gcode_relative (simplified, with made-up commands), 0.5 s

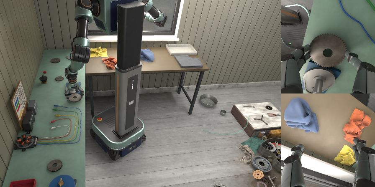R 352 -378 272, 0 0 -100, 0 100 0, 126, tips 0 -75 146, 12 74 147, -12 74 147. L 72 379 26, 1 0 -100, 16 99 0, 89, tips 0 53 146, 12 -53 146, -12 -53 147. Base. Camera -1186 949 1123, 55 -57 -61, -67 -74 8

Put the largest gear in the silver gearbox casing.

T2 G91 G1 X-0.3 Y0.0 Z16.3 A0.0 B0.2 C0.0 S73.9
